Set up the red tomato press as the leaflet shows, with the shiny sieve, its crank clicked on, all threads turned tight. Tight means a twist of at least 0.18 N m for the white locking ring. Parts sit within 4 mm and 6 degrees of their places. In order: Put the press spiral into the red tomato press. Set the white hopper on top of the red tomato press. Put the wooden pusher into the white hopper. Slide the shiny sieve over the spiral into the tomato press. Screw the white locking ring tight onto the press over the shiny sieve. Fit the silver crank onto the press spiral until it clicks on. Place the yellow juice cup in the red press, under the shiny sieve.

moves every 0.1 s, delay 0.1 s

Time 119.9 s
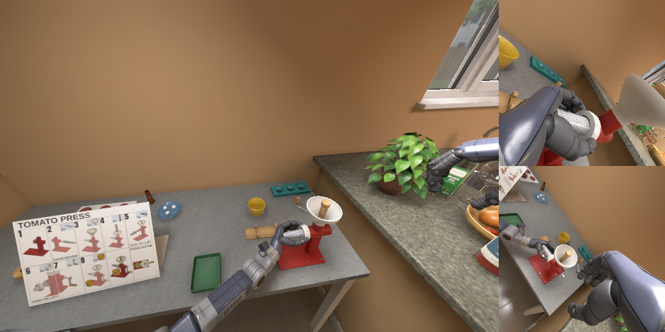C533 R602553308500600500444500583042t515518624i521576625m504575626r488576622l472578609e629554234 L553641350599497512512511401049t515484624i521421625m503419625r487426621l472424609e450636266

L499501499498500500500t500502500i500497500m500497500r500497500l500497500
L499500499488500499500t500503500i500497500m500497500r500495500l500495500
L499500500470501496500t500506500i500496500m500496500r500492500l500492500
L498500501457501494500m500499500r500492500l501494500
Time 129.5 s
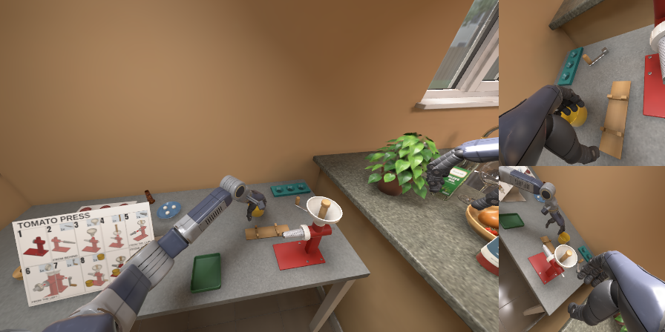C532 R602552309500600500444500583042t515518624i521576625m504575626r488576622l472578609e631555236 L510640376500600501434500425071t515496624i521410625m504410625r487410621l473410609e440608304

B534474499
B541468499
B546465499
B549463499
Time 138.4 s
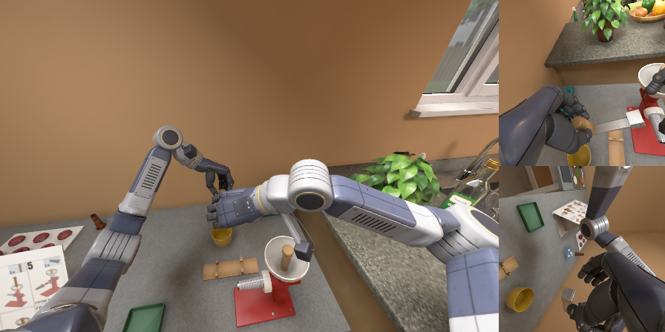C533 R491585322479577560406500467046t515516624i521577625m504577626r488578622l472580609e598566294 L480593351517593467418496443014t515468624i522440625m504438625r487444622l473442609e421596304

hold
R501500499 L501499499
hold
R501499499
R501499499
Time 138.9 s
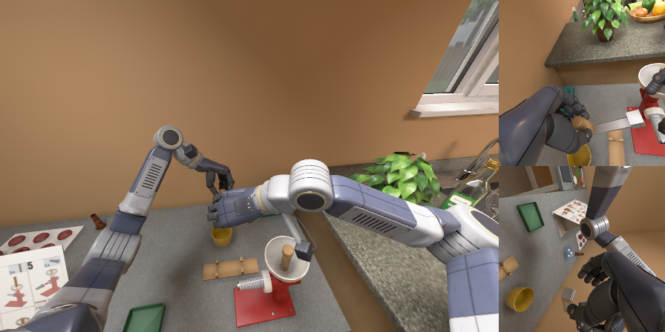C533 R491585322479577560406500467046t515516624i521577625m504577626r488578622l472580609e598566293 L481593351517593467418496443014t515468624i522440625m504438625r487444622l473442609e421595304

hold
R499505503501500500500
R495514510503501501500e498508501
R494520514e498511501
R495518513
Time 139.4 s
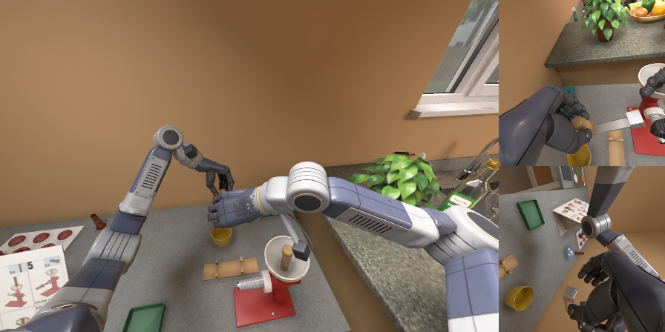C533 R489591326479575562405500468046t515516624i521577625m504577626r488578622l472580609e598569294 L481593351517593467418496443014t515468624i522440625m504438625r487444622l473442609e421596304

R497512508
R498505503
hold
hold
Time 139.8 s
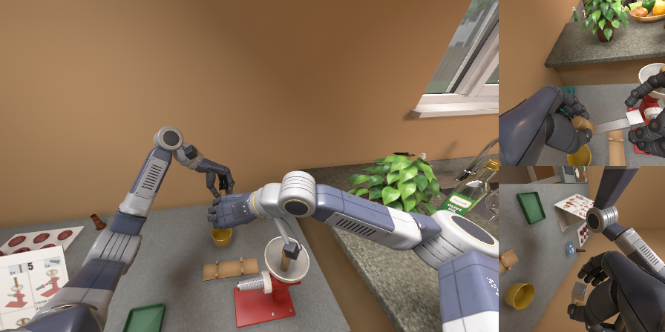C533 R488594329479575562405500468046t515516624i521577625m504577626r488578622l472580609e597572294 L481593351517593467418496443014t515468624i522440625m504438625r487444622l473442609e421596304

R501499498t500509500i500492500m500491500r500492500l501492500
Rt500513500i500488500m500487500r500488500l501488500 Lt503479492
Rt500512500i500488500m500487500r500488500l500489500
Rt500511500i500488500m501488499r500488500l500489500
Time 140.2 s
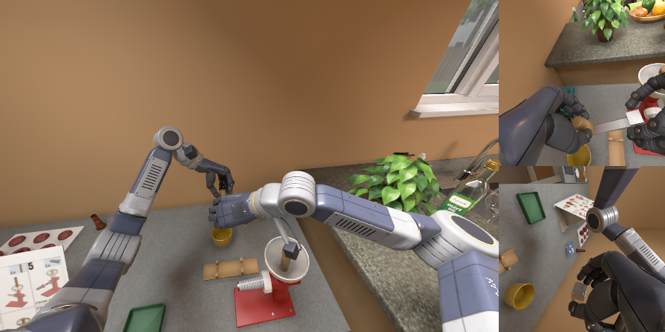C533 R488594329479575562405500468027t515526625i521568625m503567626r488569622l473570609e597572294 L481593351517593467418496443014t515468624i522440625m504438625r487444622l473442609e421596304

Rt500509500i500495500m501494499r500495500l500495500
Rt500498500i500497500m500499500r500495500l500494500
Rt501510496i500496498m500497498r500495500l500495500
Rt502519493i500490497m500494497
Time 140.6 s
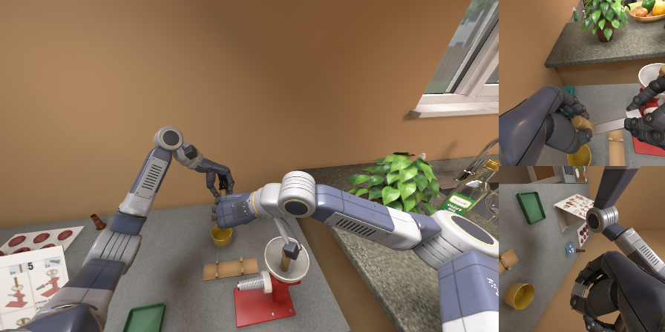C533 R488594329479575562405500468020t515528625i521563626m504563626r488560622l472562609e597572294 L481593351517593467418496443014t515468624i522439625m504438625r487444622l473442609e421596304

Rt503527489i500488495m500492496
Rt502525491i499487496
Ri499486495m501490496l500499500
hold
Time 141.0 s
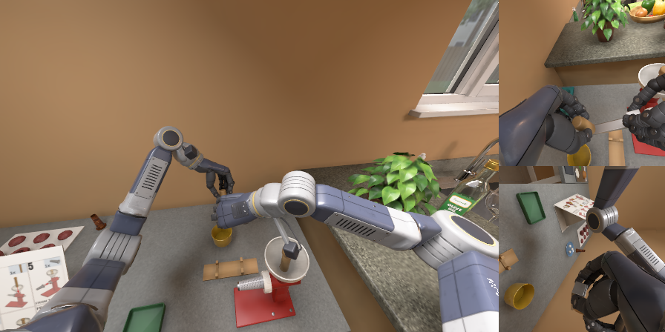C533 R488594329479575562405500468016t515531624i521563626m503563626r488556622l472558609e597572294 L481593351517593467418496444014t515468624i522440625m504438625r487444622l473442609e421596304

hold
Lt501489497i499507498m501505498
Lt500499500i500501500m500501500
Lt500501500i500498500m500499500r500498500l500498500
Lt500502500i500497500m500497500r500497500l500497500
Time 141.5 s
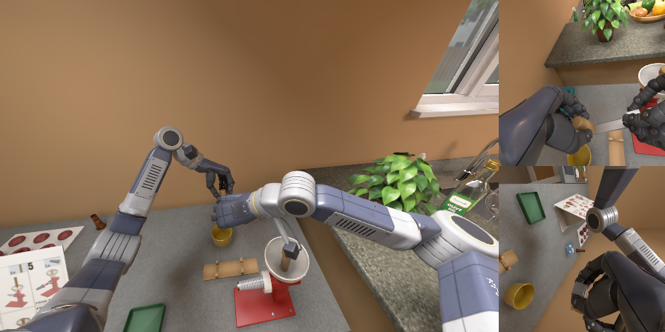C533 R488594329479575562405500468016t515531624i521562625m505563626r488556622l472558609e597572294 L481593351517593467418496443018t515470624i522438626m504437626r487443622l473442609e421596304

Lt500503500i500496500m500496500r500495500l500495500
Lt500507500i500491500m500492500r500488500l500492500
Lt500509500i500490500m500491500r500489500l499486500
Li499492500m500494500r500489500l500487500
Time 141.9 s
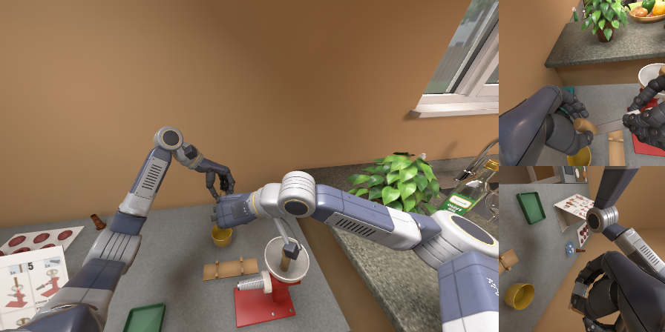C533 R488594329479575562405500468016t515531624i521562625m505563626r488556622l472558609e597572294 L481593351517593467418496443032t515476624i522429626m504428626r487432622l473432610e421596304

Lr500493500
hold
hold
hold
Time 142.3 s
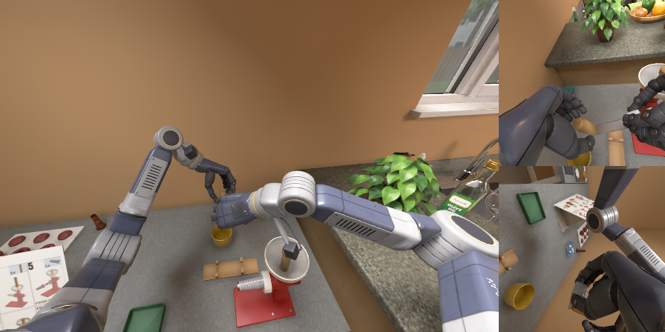C533 R488594329479575562405500468016t515531624i521562625m505563626r488556622l472558609e597572294 L481593351517593467418496443039t515480624i521426626m504426626r487425622l473424609e421596304

L500494500
L498485504e494483506
L497479506e492477507
L496478506
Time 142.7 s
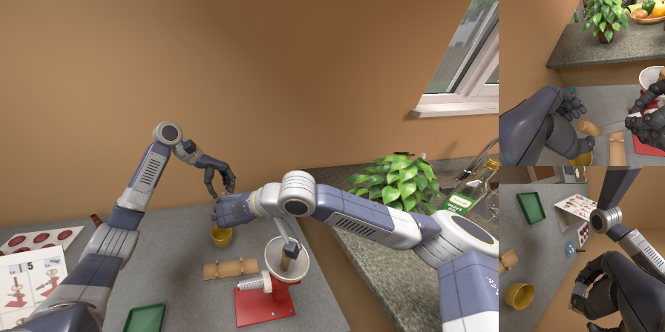C533 R488594329479575562405500468016t515531624i521562625m505563626r488556622l472558609e597571294 L480587353517593467418496443039t515480624i521426626m504426626r487425622l473424609e419589306

L497484504
L499492501
hold
hold
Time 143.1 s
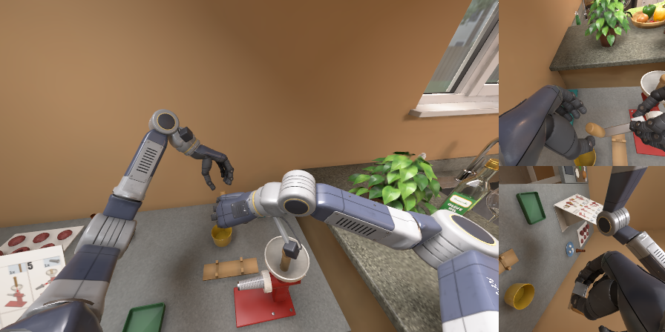C533 R488594329479575562405500468016t515531624i521562625m505563626r488556622l472558609e597571294 L479583354517593467418495443039t515480624i521426626m504426626r487425622l473424609e420586308

hold
R507499509497506502500t503523491m500490496
R514500520493511505500
R519501525490513506500e507506494
R521502524490514506500e509504493
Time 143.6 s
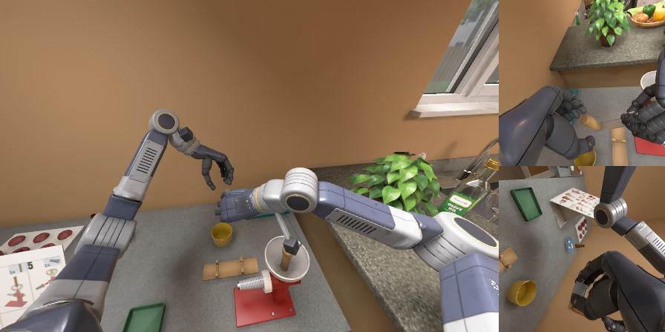C533 R492594335482579559403494478016t516531624i521563625m504563626r488556622l472558609e599573293 L479583354517593467418496443039t515480624i521426626m504426626r487425622l473424609e420586308

R522503521490514505500
R522505518490514505500
R522507516490514506500
R523508513490515506500
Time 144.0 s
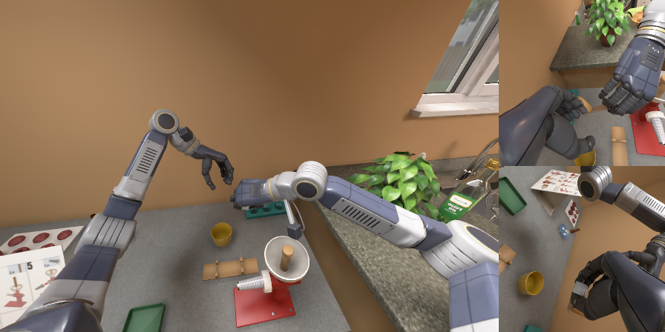C533 R503597344487587547402483504016t516531624i521563625m504563626r488556622l472558609e603576289 L479583354517593467418496443039t515480624i521426626m504426626r487425622l473424609e420586307

R524509510489514506500
R526511507489514505500
R526513504490515505500e513507486
R526515501490514505500e514507484
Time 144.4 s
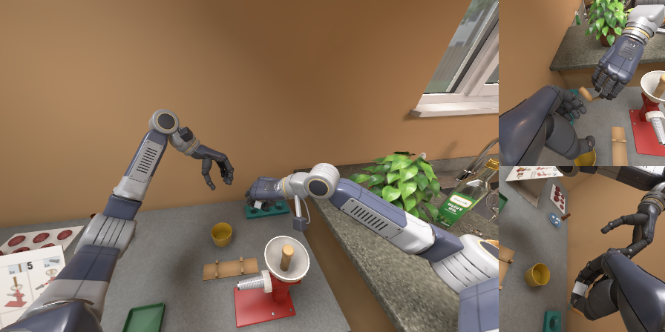C533 R512601348488592536406478526016t516531624i521563625m504563626r488556622l472558609e608580283 L479583354517593467418496443039t515480624i521426626m504426626r487425622l473424609e420586307

R527516498490514506500
R528517496489514506500
R529518493489514505500
R529519491490514505500
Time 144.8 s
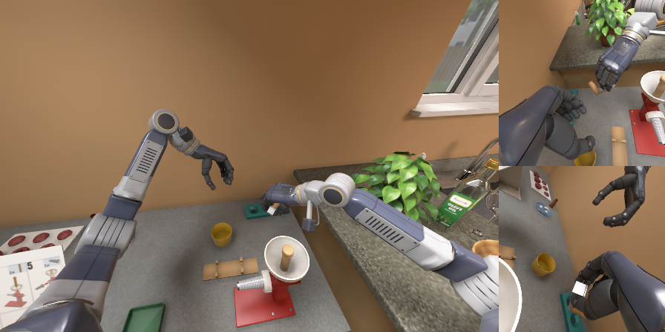C533 R526610346486596522418476552016t516531624i521563625m504563626r488556622l472558609e613586275 L479583354517593467418496443039t515480624i521426626m504426626r487425622l473424609e420586308

R529520491490514505500e513511475
R529520490489514505500
R529520489489515506500
R527520488489515506500t501522492i499485495m500490496
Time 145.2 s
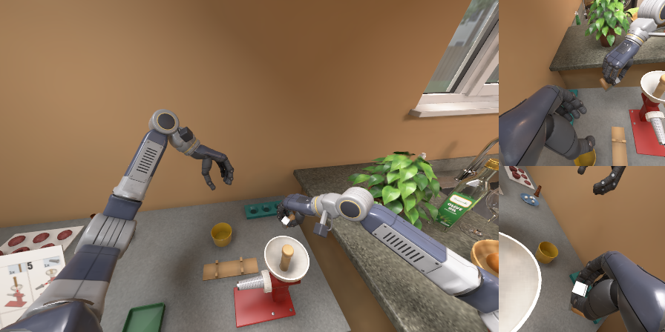C533 R537618343482598512431479569016t516531624i521563625m504563626r488556622l472558609e618591263 L479583354517593467418496443039t515480624i521426626m504426626r487425622l473424609e419586308

R524520485489514505500
R521519482490514505500
R517519479490514505500e505508474
R514518476489514505500
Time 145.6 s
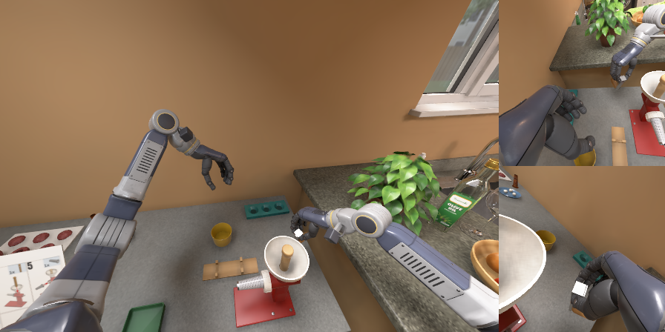C533 R548628334474596500452487587016t516531624i521563626m504562626r488556622l472558609e620597251 L479583354517593467418495443039t515480624i521426626m504426626r487425622l473424609e419586308

R511518473489514505500
R508518471489514505500
R507518469489514505500
R505517469490513505500
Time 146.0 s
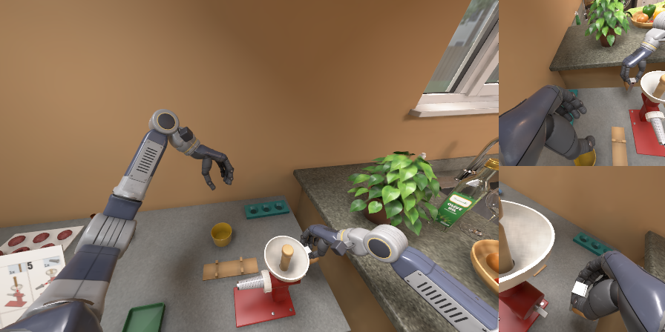C533 R551635324466594492470498595016t516531624i521563626m504562626r488556622l472558609e620602237 L479583354517593467418495443039t515480624i521426626m504426626r487425622l473424609e419586308

R501513475492510505500e497507476
R498509482494507503500
R498505490497504501500
hold
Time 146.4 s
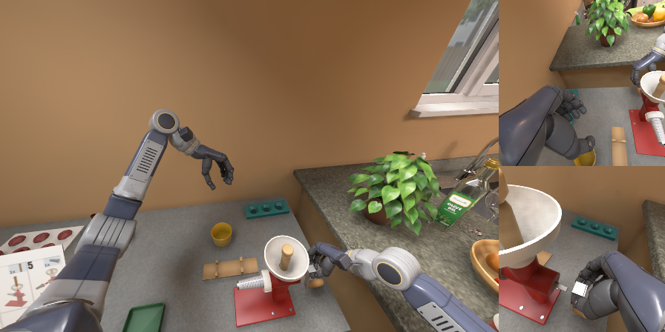C532 R551641314459590487484507598016t516531624i521563626m504562626r488556622l472558609e619605229 L479583355517593467418495443039t515480624i521426626m504426626r487425622l473424609e420586308

hold
hold
R503499481505499501500
R505499465511499503500e488501441
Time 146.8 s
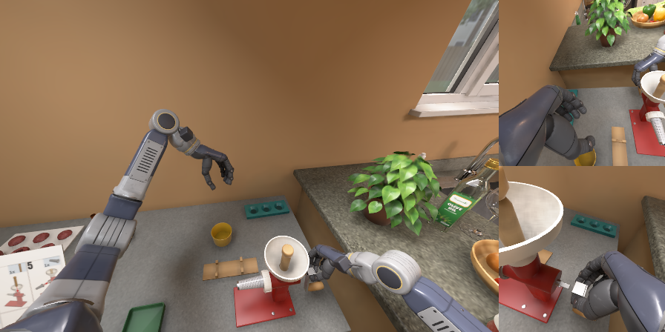C533 R551641313459590488484506599016t516531624i521563626m504563626r488556622l472558609e618605223 L479583354517593467418495443039t515480624i521426626m504426626r487425622l473424609e420586308

R504497465515499504500e489490436
R502497476517498504500e499473453
R499499495517498504500e506474479
R497501513516499505500e509485502
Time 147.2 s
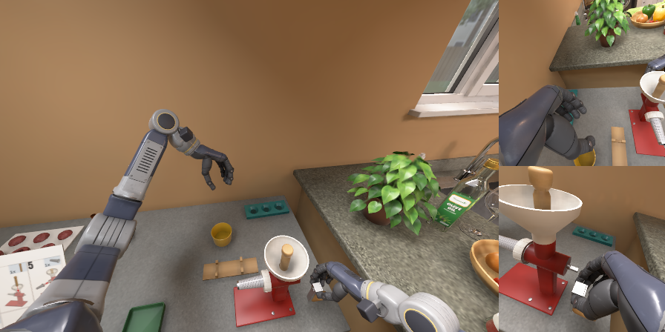C532 R553640303454588508482482597016t516531624i521563626m504562626r488556622l472558609e616597203 L479583355517593467418496443039t515480624i521426626m504426626r487425622l473424609e420586309

R496501526514499504500e513492520
R496501528511499503500t500522492e514494529
R497500517506500502500e509497521
Re503499508
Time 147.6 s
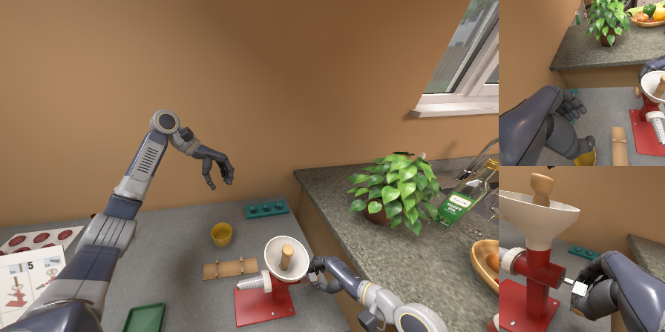C533 R551641313448583523482464592016t515531624i521563626m504563626r488556622l472558609e621595211 L479584355517593467418495443039t515480624i521426626m504426626r487425622l473424609e419586307

R500498498501500500500
hold
hold
R499500500
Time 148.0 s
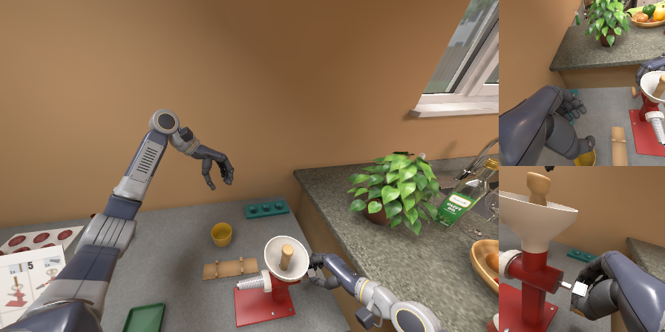C532 R551641313448582523482463591016t515531624i521563626m504563626r488556622l472558609e621594212 L479583355517593467418496443039t515480624i521426626m504426626r487425622l473424609e420586308

R497500500501501500500
R495500499502502501500
R494499498
R494499498
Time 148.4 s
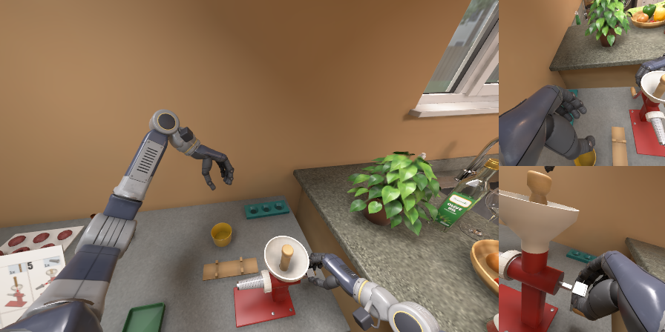C533 R550641313448582525484462591016t515531624i521563626m504563626r488556622l472558609e620596211 L479583355517593467418495443039t515480624i521426626m504426626r487425622l473424609e419586308

R494499498
R494499498
R494499498
R494499498
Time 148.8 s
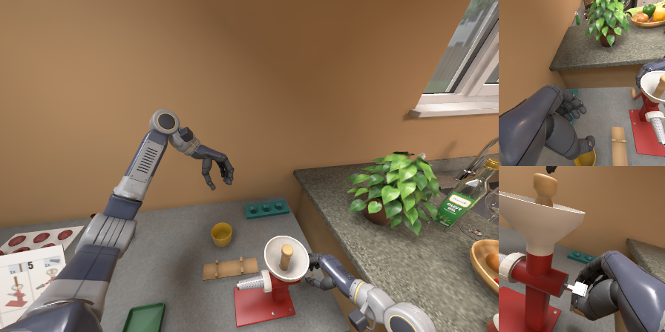C532 R547641313448582526484461591016t515531624i521562625m504563626r488556622l472558609e617600210 L479583355517593467418495443039t515480624i521426626m504426626r487425622l473424609e420586308

R494499498e495508500
R494499498e498505502
Re499503502
hold
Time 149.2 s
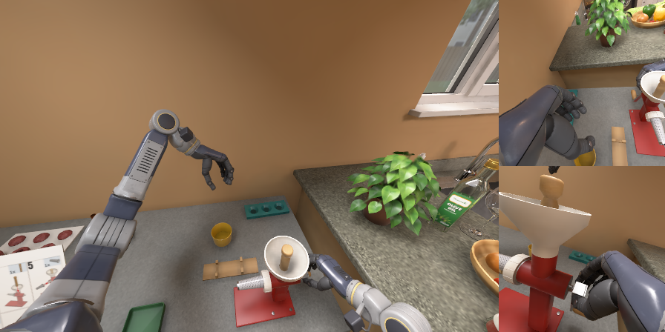C532 R545641313448582526484462591016t515531624i521562625m504562626r488556622l472558609e616603209 L479583355517593467418495443039t515480624i521426626m504426626r487425622l473424609e420586308

hold
hold
Rt501521493i500484494m501489495
hold
R499499498
